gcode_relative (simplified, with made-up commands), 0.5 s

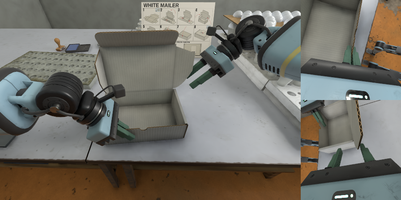R 649 -91 873, -18 70 -69, 98 19 -7, 55. L 454 92 798, 11 -56 -82, -98 -19 0, 3. Base. Head 6 44. Camera 243 9 1152, 72 7 -69, 10 -99 0

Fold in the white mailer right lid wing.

T1 G91 G1 X-58.7 Y18.8 Z1.0 A5.4 B-1.0 C-3.6 S55.4
T2 G91 G1 X0.0 Y0.0 Z0.0 A0.0 B0.0 C0.0 S0.5
